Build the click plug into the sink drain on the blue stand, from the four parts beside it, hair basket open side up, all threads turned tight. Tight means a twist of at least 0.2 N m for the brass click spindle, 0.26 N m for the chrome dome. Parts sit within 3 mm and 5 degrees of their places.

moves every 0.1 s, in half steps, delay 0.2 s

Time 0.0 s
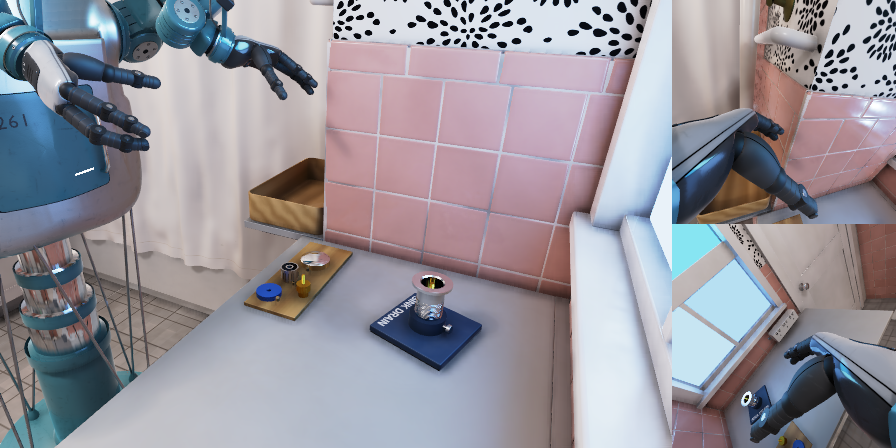C526 R446530391590533527515534407096t515488623i521606624m504606625e368545350 L486536468572562469460500408096t515512623i521394624m504394625e463477517

hold
B502498501
B507492503
B514484506
B522476509
B528470512
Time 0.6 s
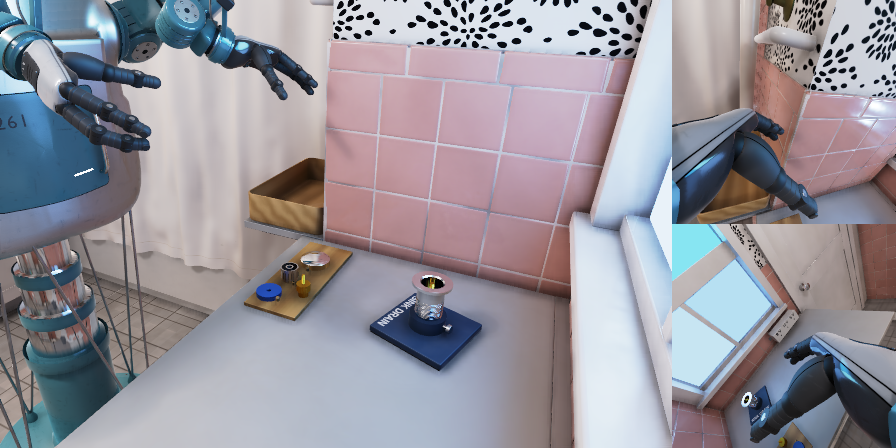C526 R446530390590533527516534407096t515488623i521606624m504606625e369545349 L486536467572562469461500408096t515512623i521394624m504394625e463477516

B533464514
B538459515
B542456517
B544454518
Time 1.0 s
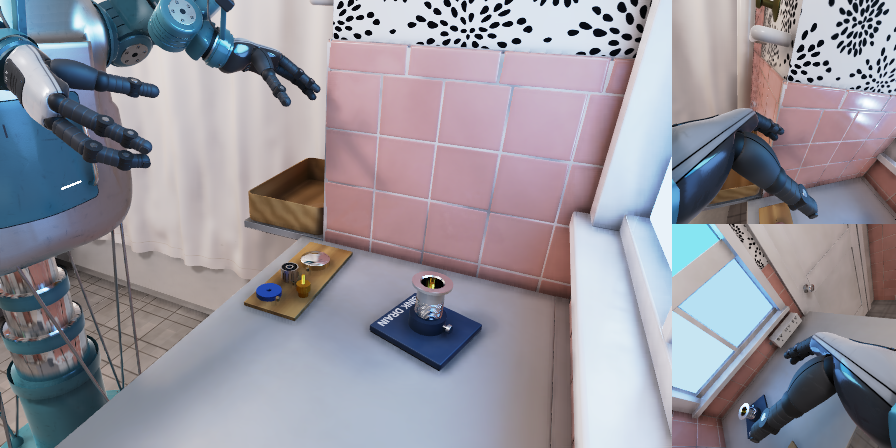C526 R451530374589533531519534408096t515488623i521606624m504606625e375545332 L489536452574562472464500407096t515512623i521394624m504394625e464477502

B544452519
B544452519
B543454518
B541457517
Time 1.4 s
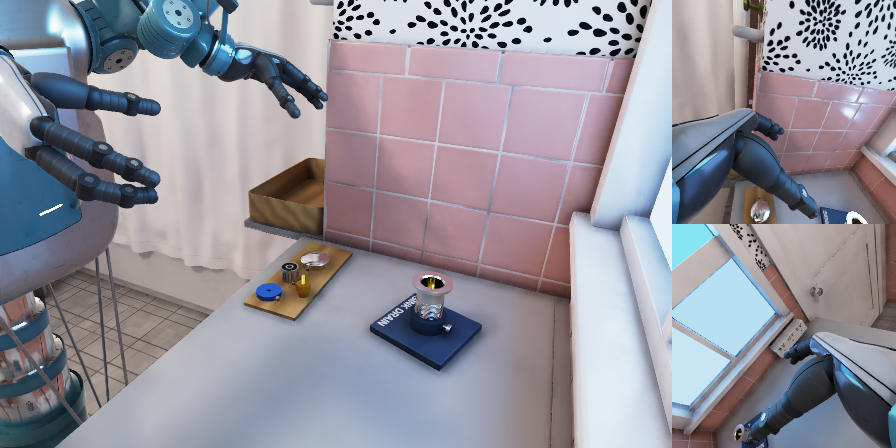C526 R460530351587533536524534409096t515488623i521606624m504606625e386545306 L493536431575562476470500405096t515512623i521394624m504394625e465477481

B537460515
B533465514
B527471512
B521477509
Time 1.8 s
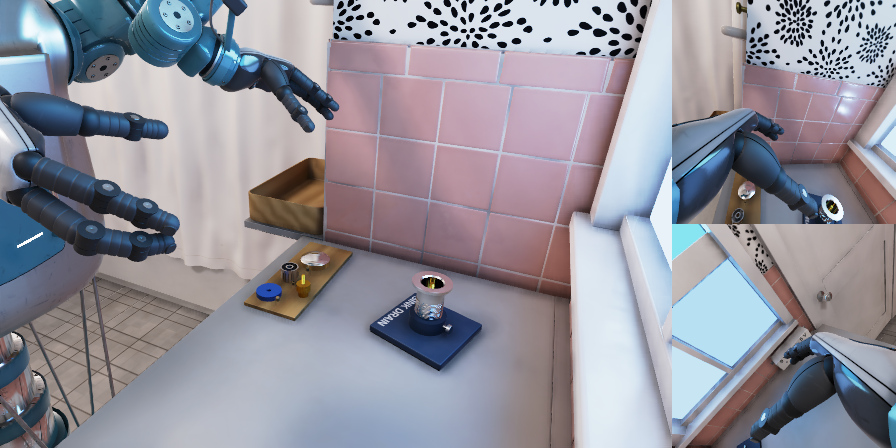C526 R469530331585533540529535411096t515488623i521606624m504606625e398545281 L498536413576562480475500403096t515512623i521394624m504394625e468477460

B514485505
B507493503
hold
hold
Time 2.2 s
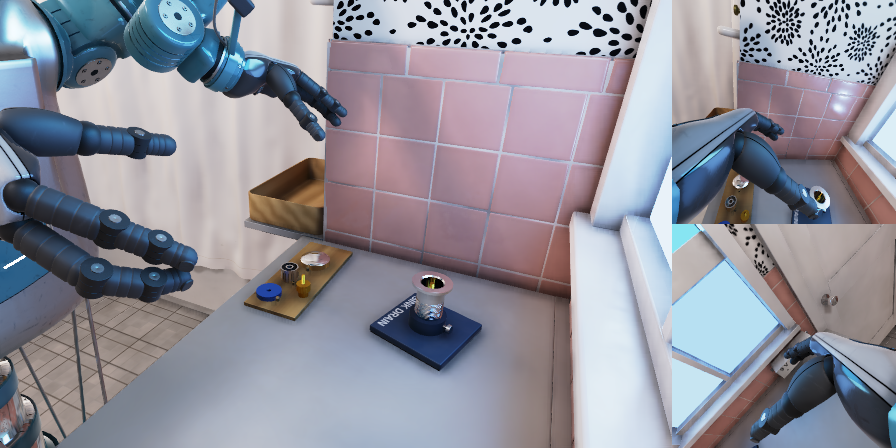C526 R474530321584533543531535412096t515488623i521606624m504606625e405545268 L501536404577562482477500403096t515512623i521394624m504394625e470477449

hold
hold
hold
hold
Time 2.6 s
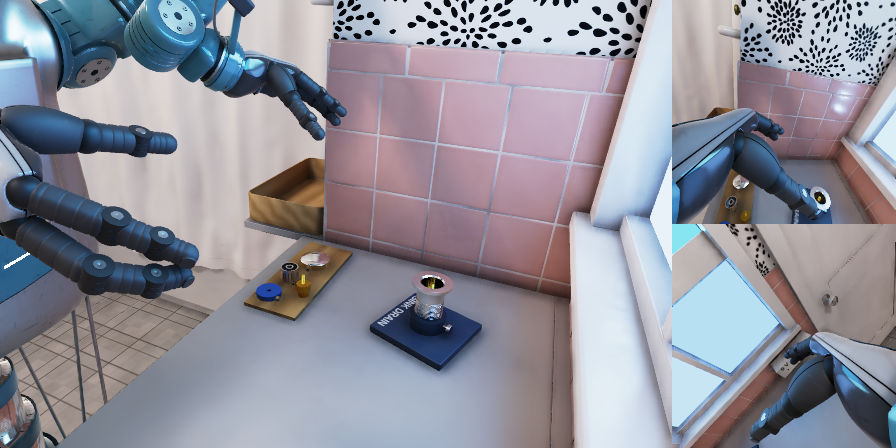C526 R474530322584533543531534411096t515488623i521606624m504606625e405545268 L501536405577562482477500403096t515512623i521394624m504394625e469477449

hold
Lm500502500
Li498500500m500519499
Li496500500m500544485
Li495500500m501556462
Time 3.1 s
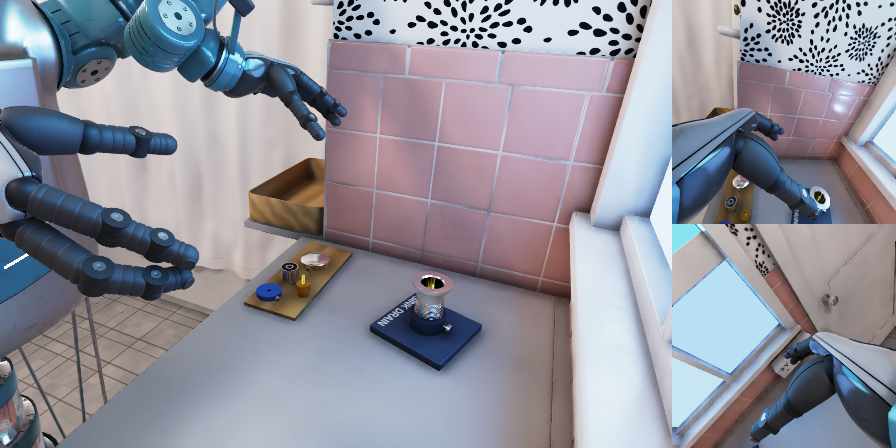C526 R474530322584533543531534411096t515488623i521606624m504606625e405545268 L501536404577562482477500403096t515512623i521394624m504395625e470477449

Lm502542456
Li498500500m502519468
hold
Lm500502493
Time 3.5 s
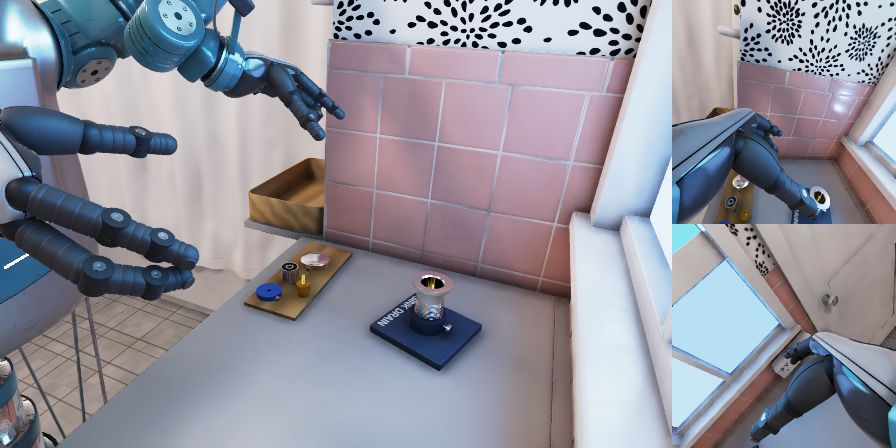C526 R474530322584533543531534411096t515488623i521606624m504606625e405545268 L501536404577562482477500403072t515512623i516396624m505454586e470477449

Li499501500m500500495
Lt500494501i499506501
Lt500489501i500511501
Lt500488501i500514501
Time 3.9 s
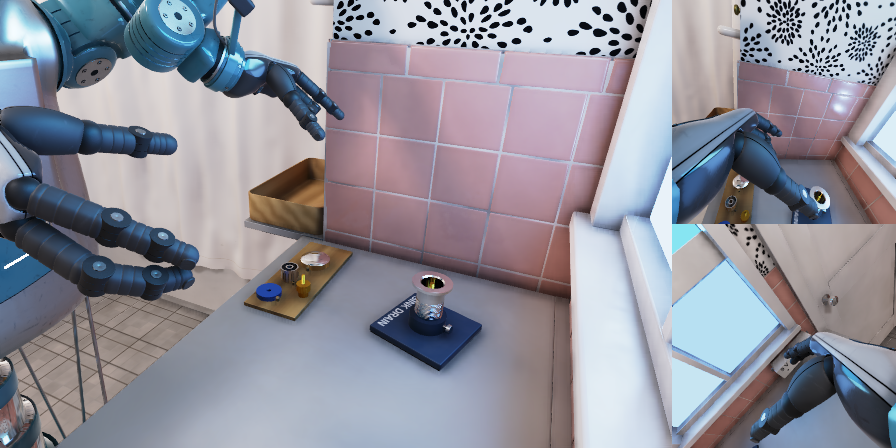C526 R474530322584533543531534411096t515488623i521606624m504606625e405545268 L501536404577562482477500403071t515512623i515396624m506457575e470477449

Lt500487500i500513500
Lt500488500i500513500
Lt500487500i500512500
Lt500497500i500501500
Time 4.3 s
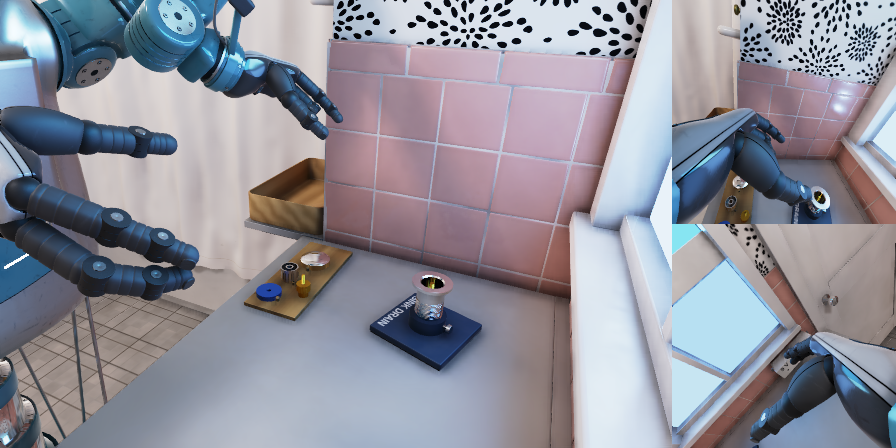C526 R474530322584533543531534411096t515488623i521606624m504606625e405545268 L501536404577562482477500403048t515497624i515412625m506456575e470477449

Lt500488499i500510499m500500498
Lt500498500i500503500m500501500
Lt500497500i500504500
Lt500498500i500503500m500500501
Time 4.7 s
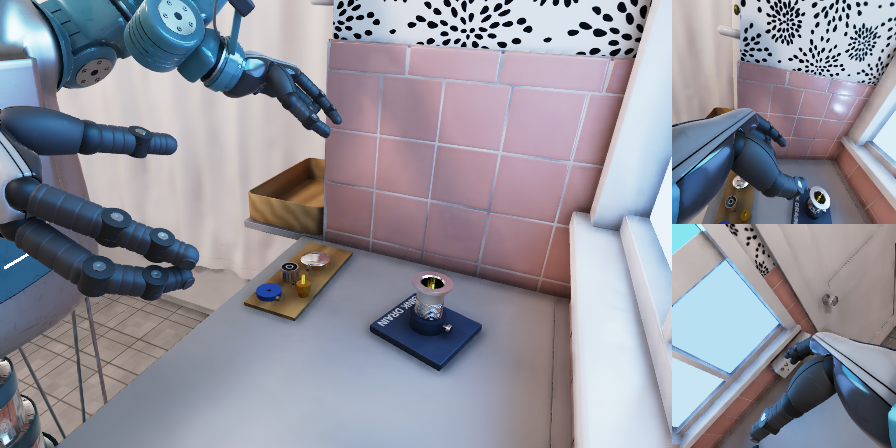C526 R474530322584533543531534411096t515488623i521606624m504606625e405545268 L501536404577562482477500403032t515486624i515422625m506456574e470477449

L499506501499500501500t501484498i502516498m500500498
L496518507493496507500t500499500i500500501m500499500
L492532512488492516500t500501500i500496500
L485548516480486525500t499506501m500500501e500518527
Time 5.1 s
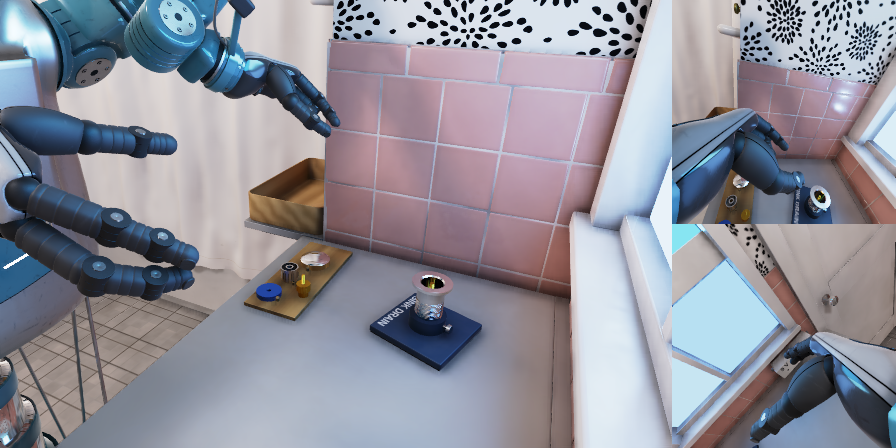C526 R474530322584533543531534411096t515488623i521606624m504606625e405545268 L500537405576562482477499403019t516478624i516432624m506457573e470477449

L477564517472480531500e499520537
L465576517465474538500e498530547
L452584513457468544500e495542555
L439586507448460550500e488548563
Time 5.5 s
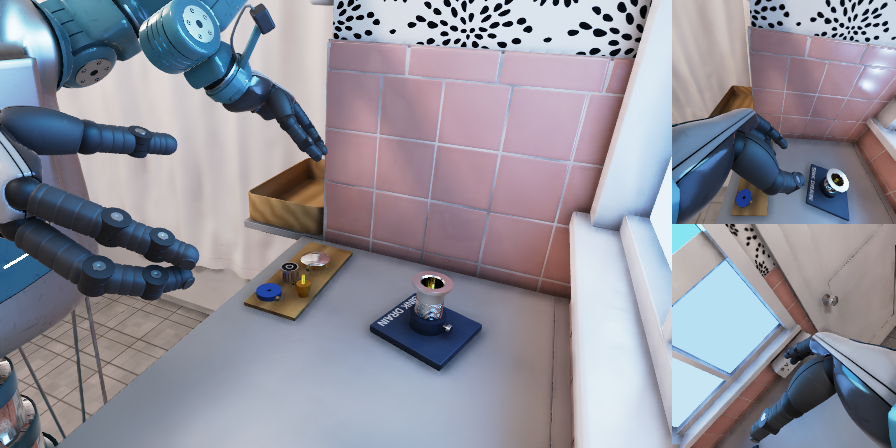C526 R474530322584533543531534411096t515488623i521606624m504606625e405545268 L496549408566572478491479403028t515483624i516424625m506456574e470481454

L425584496442452558500e482556570
L414576481437444562500e478564572
L411562464432434565500e469570572
L414540448429422568500e461574572
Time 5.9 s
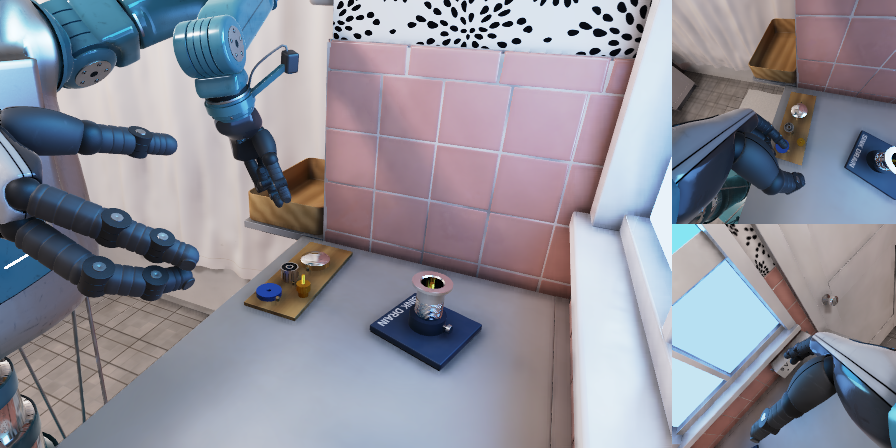C526 R474530322584533543531534411096t515488623i521606624m504606625e405545268 L481567408545582465534448422028t515483624i516424625m506457574e468491467

L425516437427412571500e449580570
L448492430427404574500
L474472430427398577500
L507458442428392581500
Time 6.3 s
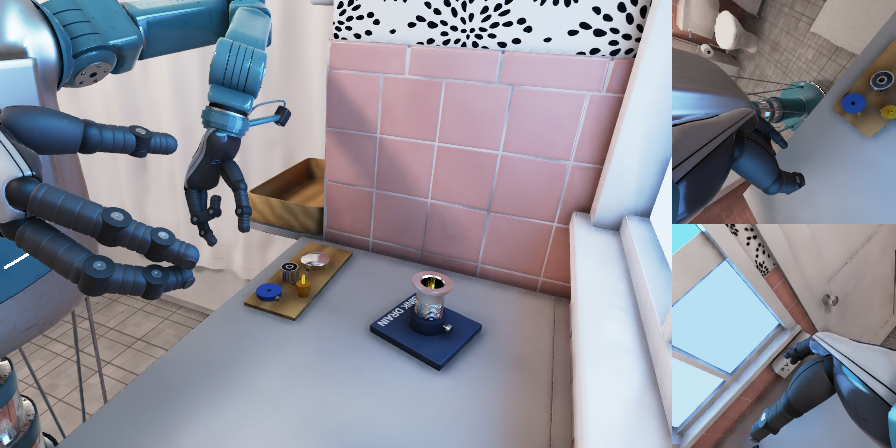C526 R474530322584533543531534412096t515488623i521606624m504606625e405545268 L464574395532577445588455488028t515483624i516424625m506457574e460506481

L542450460428388584500
L572454487433386585500
L593470520436386588500
L601492552439388587500
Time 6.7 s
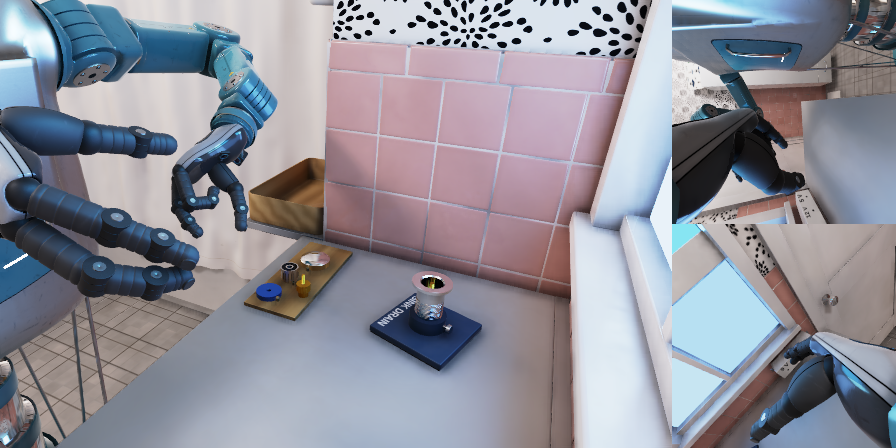C526 R474530322584533543531534411096t515488623i521606624m504606625e405545268 L468565384539566436571523567028t515483624i516424625m506457574e444523493

L597516581441390585500
L584544604445392583500
L563568618450398581500
L538586622454404577500e400546484
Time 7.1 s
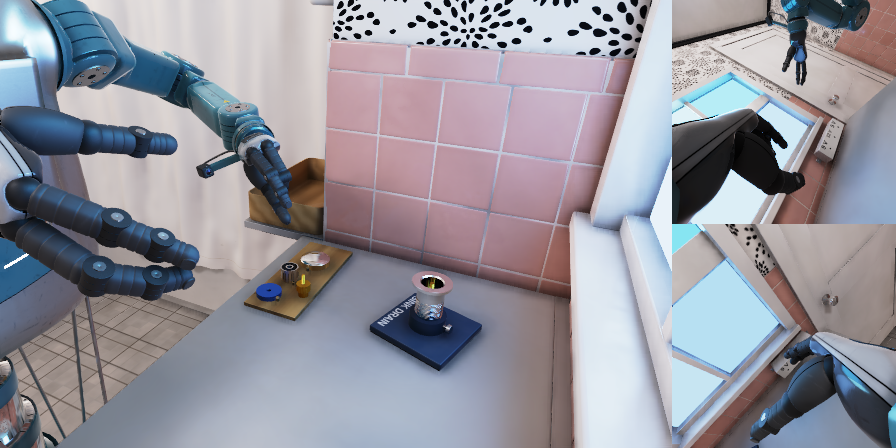C526 R474530322584533543531534412096t515488623i521606624m504606625e405545268 L489565397548567443478572566028t515483624i516424625m506457574e422538497

L512598617458412573500e406542478
L488602608463420567500e414534475
L468600593469428561500e427526473
L456592577473438554500e435520473
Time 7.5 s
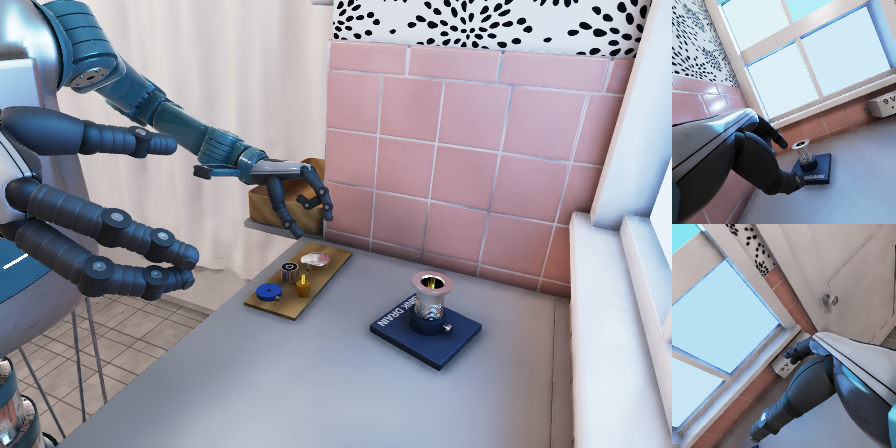C526 R474530322584533543531534411096t515488623i521606624m504606625e405545268 L495583422544575450415552504028t515483624i516424625m506457574e402548495

L451580559476448546500e447516475
L452566543482458540500
L459550530486468530500
L471534520492478520500
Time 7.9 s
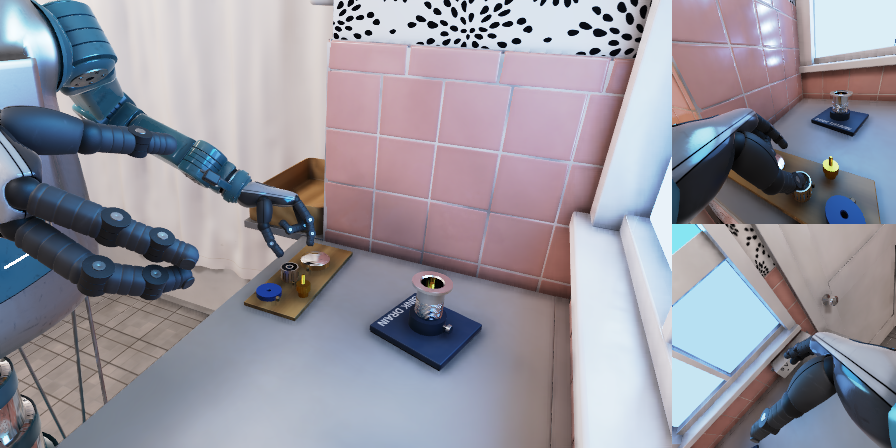C526 R474530322584533543531534411096t515488623i521606624m504606625e405545268 L485602437535580452410514458028t515483624i516424625m506457574e387552489

L483518509496488510500
L494506503499496504500
hold
hold
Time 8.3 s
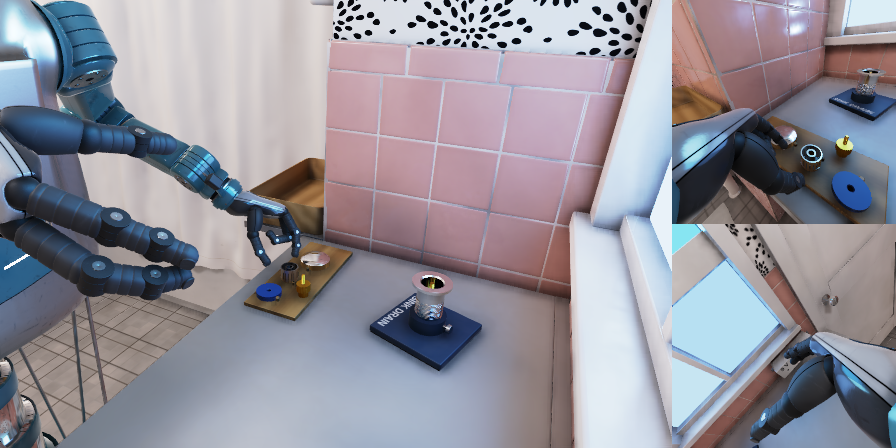C526 R474530322584533543531534411096t515488623i521606624m504606625e406545268 L480608441532582452416500445028t515483624i516424625m506457574e382553487

hold
R499492501e500526524 L500492500e482516478
R499476501e500560565 L500478500e461530451
R499462501e496570599 L500462500e456530435
